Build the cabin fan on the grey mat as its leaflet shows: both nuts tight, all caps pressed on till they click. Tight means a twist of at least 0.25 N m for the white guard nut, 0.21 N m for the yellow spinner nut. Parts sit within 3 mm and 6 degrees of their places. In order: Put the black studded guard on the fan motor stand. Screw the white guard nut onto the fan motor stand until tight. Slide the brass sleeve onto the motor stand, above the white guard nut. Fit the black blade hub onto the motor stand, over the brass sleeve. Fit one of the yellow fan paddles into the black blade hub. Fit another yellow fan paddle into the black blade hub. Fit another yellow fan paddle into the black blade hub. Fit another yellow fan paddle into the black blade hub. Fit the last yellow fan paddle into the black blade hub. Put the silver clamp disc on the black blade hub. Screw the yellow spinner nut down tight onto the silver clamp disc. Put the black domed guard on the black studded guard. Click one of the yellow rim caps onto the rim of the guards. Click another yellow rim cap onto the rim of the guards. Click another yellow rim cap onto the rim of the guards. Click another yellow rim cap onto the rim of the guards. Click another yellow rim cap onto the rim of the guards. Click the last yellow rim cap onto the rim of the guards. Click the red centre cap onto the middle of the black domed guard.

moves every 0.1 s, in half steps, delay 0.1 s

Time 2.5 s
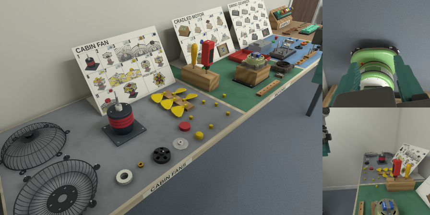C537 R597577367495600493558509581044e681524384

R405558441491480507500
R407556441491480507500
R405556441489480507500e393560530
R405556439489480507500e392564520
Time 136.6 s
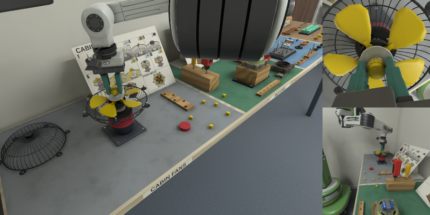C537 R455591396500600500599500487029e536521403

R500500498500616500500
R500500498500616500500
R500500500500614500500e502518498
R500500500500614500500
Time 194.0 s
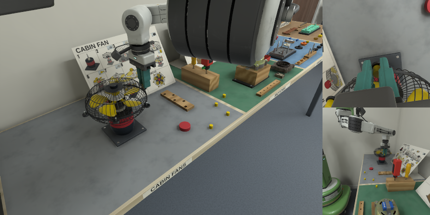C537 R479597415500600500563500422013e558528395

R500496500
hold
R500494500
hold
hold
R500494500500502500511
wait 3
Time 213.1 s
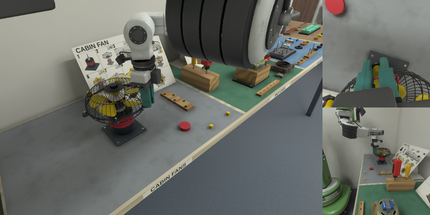C537 R483597385500600500464500407013e566537388

hold
hold
R498494500500500500511
hold
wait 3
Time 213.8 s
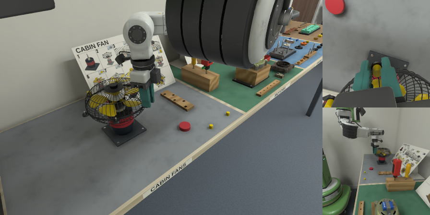C537 R483597385500600500464500407024e566537389

hold
R500490500
R500476500
R510466503
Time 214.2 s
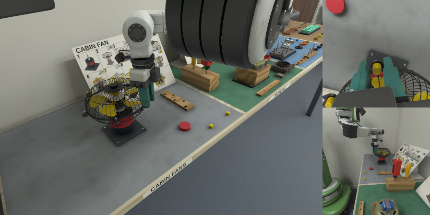C537 R483594385500600500464500407024e566536389

R524464506500500500503
R551476517
R578498527
R601518536
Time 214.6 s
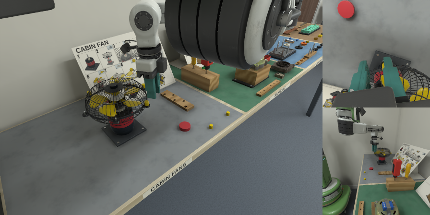C537 R493590389500600500464500407024e575531383

R611530537e589502412
R613536537e579506409
R615538539e567504412
R615538539e554502419
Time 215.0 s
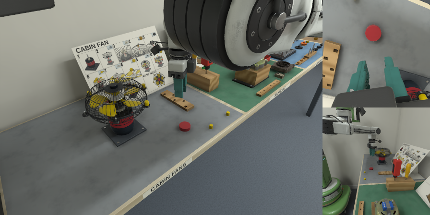C537 R516597397500600500464500407027e592532365

R613540539
R613540539
R613542539
R609546536
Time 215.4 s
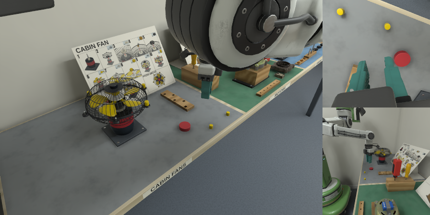C537 R540606405500600500464500407027e600532351

R601552534e512520463
R580558528e504528474
R549564517e495534489
R521560508
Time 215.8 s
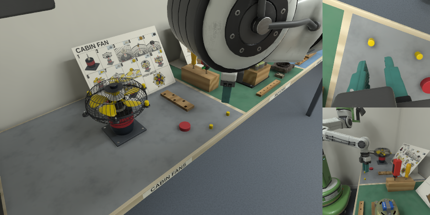C537 R557618411500600500464500407027e602537345

R506550503
R500530500
R498512500
hold
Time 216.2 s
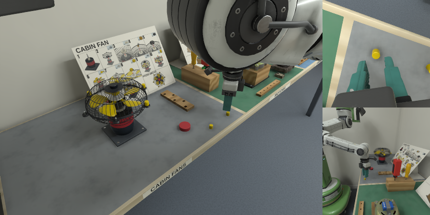C537 R558625411500600500464500407027e600541345

hold
hold
R500514498
R500530498
R500536498
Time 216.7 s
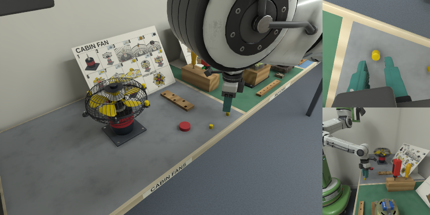C537 R558628411500600500464500407027e600543345

R500530500500500500473
R500518500
R500508500
hold
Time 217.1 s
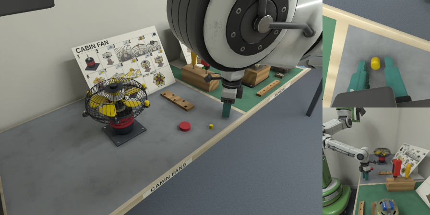C537 R558633411500600500464500407023e599545345

hold
hold
hold
hold
R500484500
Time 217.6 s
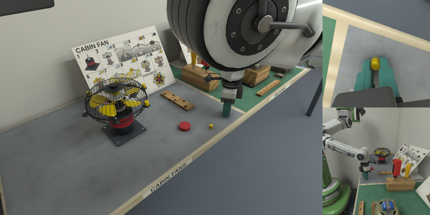C537 R558633411500600500464500407013e599545345

R498466500500498500500
R490442495500494500500e510472497
R479426490500490500500e512464499
R452418479498484500500e509460509
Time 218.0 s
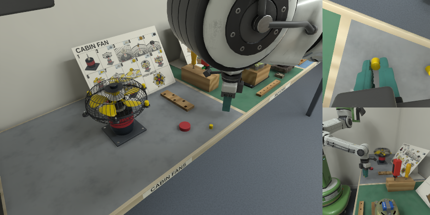C537 R556622410500600501468501405013e601539345

R423422467498478500500
R401432460500476500500
R396440458500476500500
R393446460498476502500
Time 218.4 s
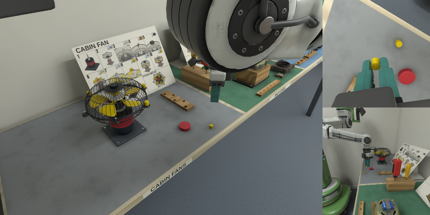C537 R537607402501600501484501401013e600532352

R389448459498474502500e468486565
R387450461498474500500e459494574
R387452463500476500500
R387456463500476500500
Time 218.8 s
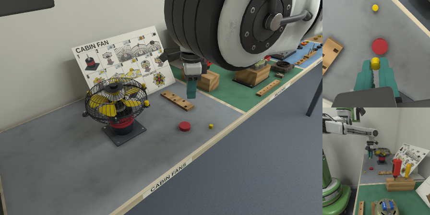C537 R514597394500600500502500400013e591529367

R387456465500476500500
R385454467500474502500
R382454469500474502500
R382456473500476500500
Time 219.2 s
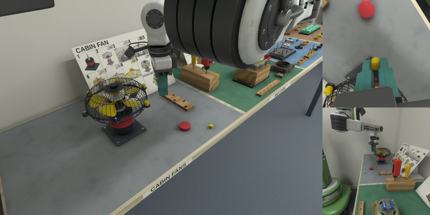C537 R490587387500600500520500402013e572526386

R382458475500476500500e376488577
R382460477500474500500
R380464477500474502500
R378470478500476502500
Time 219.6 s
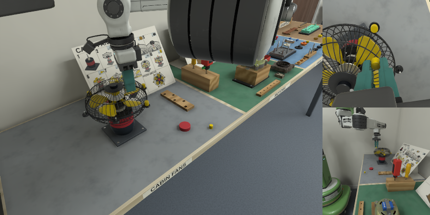C537 R465579382500600500538500407013e545522401

R377478480500476500500
R379494482500476500500
R385514485500476502500
R411544490500478502500
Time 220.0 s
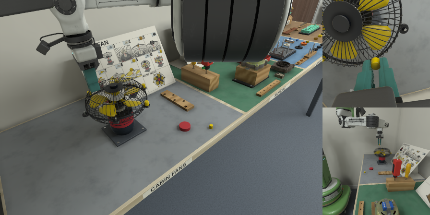C537 R439577378501600500553499415013e517520405

R438564494500480502500
R470562497500486502500
R490544499500492502500
R500522500
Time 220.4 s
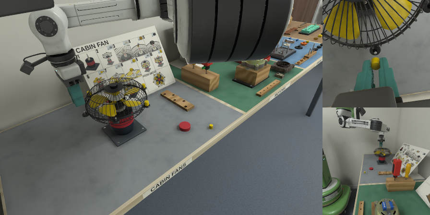C537 R431589377500600499562500422013e509527404

R500508500500498500500
hold
hold
R502500500
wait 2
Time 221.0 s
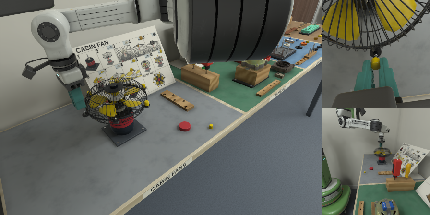C537 R431590377500600499563500422013e509527404

hold
R500508500e500512498
R500518500
R500524500
R500522498
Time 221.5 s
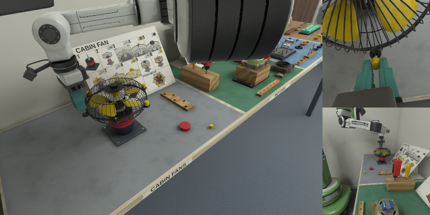C537 R431593377500600499563499422013e509530404

R500520498
R500520500
R500518500
R500514500
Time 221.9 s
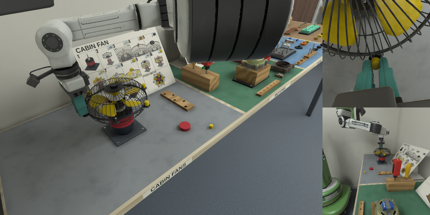C537 R431597377500600499563499422013e509532403

R500510500
R500504500
R500500500
R500496500
hold
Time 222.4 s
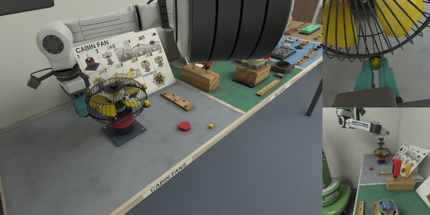C537 R431597377500600499563499422013e509532403

R500494500
hold
hold
R500494500502500500511
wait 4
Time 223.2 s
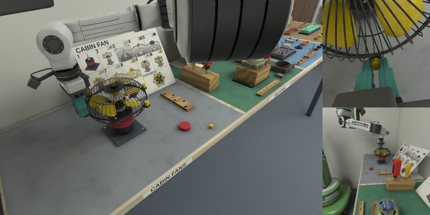C537 R431597377500600500563500422019e509531403

hold
R500492500
R500478500
R506456501
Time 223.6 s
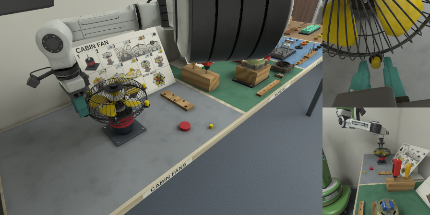C537 R431595377500600500563500422024e509530404

R516434502500500500503
R542428504
R573442509
R601464514e603488498
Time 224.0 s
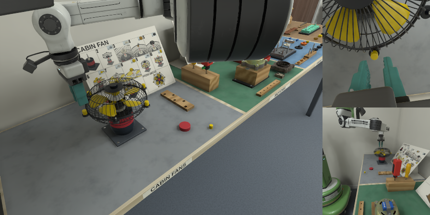C537 R437583378500600500563501422027e517522405

R615484515
R621500516
R625510516
R625514516
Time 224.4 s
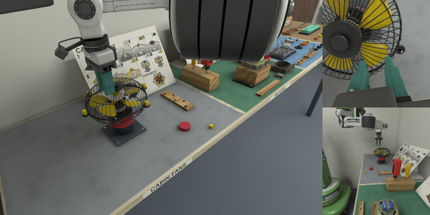C537 R461580381499600500563501422027e545522401

R623518516
R623520516
R621522516e624506419
R621524516e621508407
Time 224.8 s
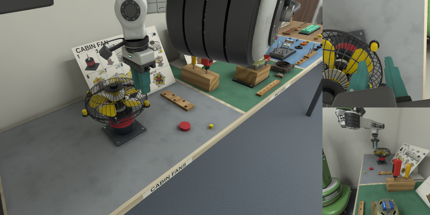C537 R487584384500600500563501422027e573523386

R621526516e610508398
R621530516
R617536515
R613548515
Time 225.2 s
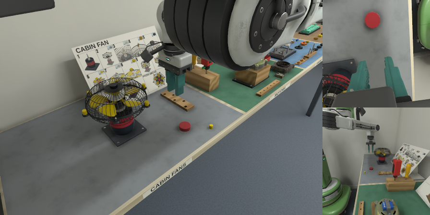C537 R512590388499600500563500422027e594524364

R605562514
R589578510
R569596509e519542444
R546600506e505554464
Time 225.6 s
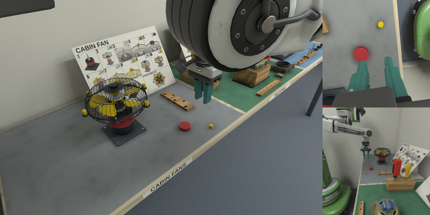C537 R533605391500600500563500422027e602529348

R522592502e496552484
R508574501e490544495
R502554500
R500532500
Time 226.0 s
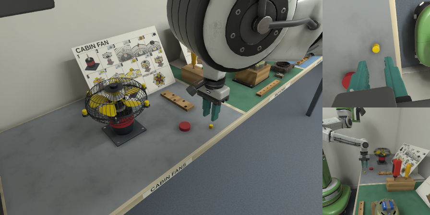C537 R537623391500600500563500422027e601539345

R498512500
hold
hold
hold
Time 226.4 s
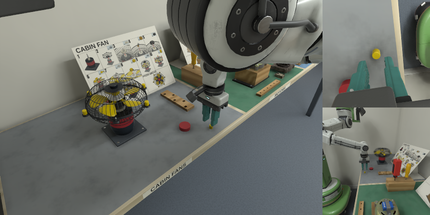C537 R537625391500600500563500422027e601540346

R502514500
R504528500
R502534500
R502530500500500500473
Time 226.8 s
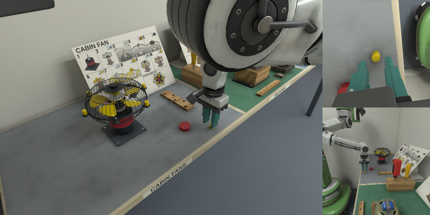C537 R537629391500600500563500422027e600542346

R500520498
R500508500
hold
R500500500
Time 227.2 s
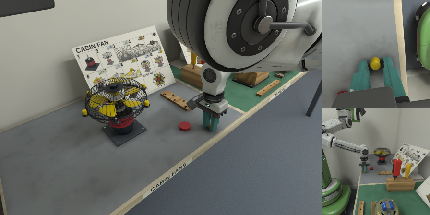C537 R537633391500600500563500422015e599543346

hold
hold
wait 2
R500484500
R498466500e506484499
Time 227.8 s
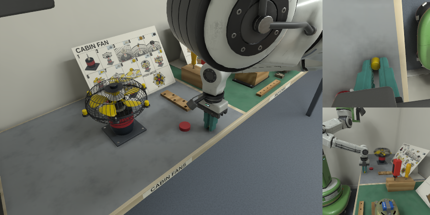C537 R537632391500600500563500422013e600543346

R494440497e508472501
R483422492e507464507
R455412486e497464528
R424416477498498500500e485478549
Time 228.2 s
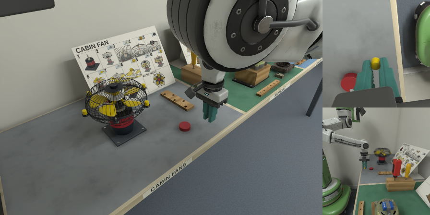C537 R533617390500600500563500422013e601536348

R404426471498494500500
R399436466500486500500
R395444466500470500500
R391448466500456500500e430490604
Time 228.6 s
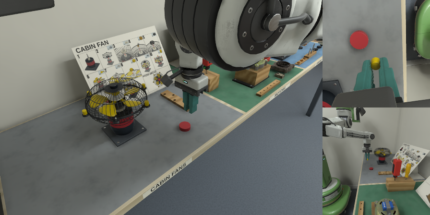C537 R512603383500600500571500430013e592533365

R389450465500448500500e411490608
R389450463500444500500e395488607
R391450464498444500500e388486600
R389454463498446502500
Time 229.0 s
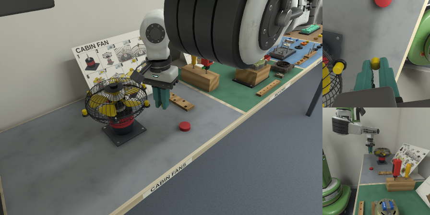C537 R489592375501600500593499462013e571530387

R387458463500446502500
R389466465500446500500
R401484468500452500500
R420504472500460502500
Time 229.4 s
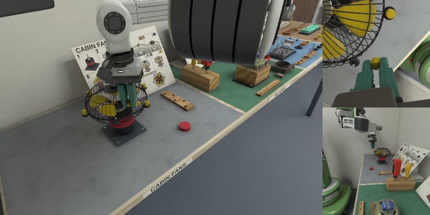C537 R467586368501600500600499500013e542527401

R449520483500472502500
R476526494500482502500
R494518497500490500500
R500508500500496500500
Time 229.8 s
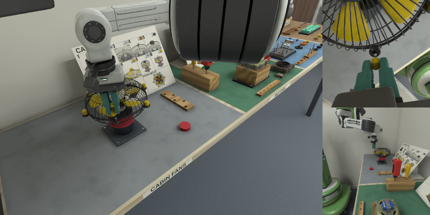C537 R460590366500600500599500515013e533529403

hold
R500500500
hold
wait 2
R500508500
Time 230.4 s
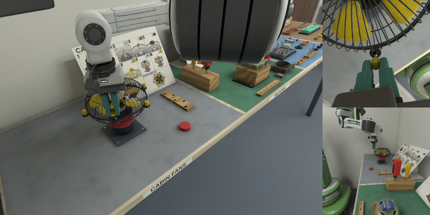C537 R460590366500600500599500515013e533529403

R500518500e502520496
R500524498e502522496
R500522498
R500520500
